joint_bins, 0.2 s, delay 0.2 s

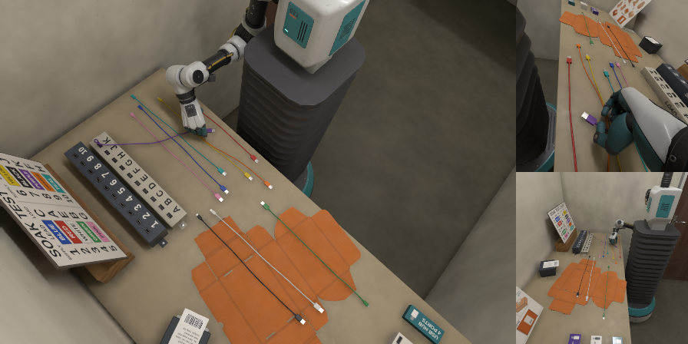R joints -11 8 115 45 -88 -44, 296 -146 842, -20 13 -97, 56 83 0, 4, tips 17 33 107, 18 61 108, 7 44 74, -10 40 66, -22 39 59. Torso joints 458. Base. Camera 755 381 2041, -36 -20 -91, -68 73 11

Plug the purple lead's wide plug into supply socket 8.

126 128 124 127 135 130 11 128 128 128 128 128 128 128 128 128 128 128 128 128 128 128 128 128 128 128
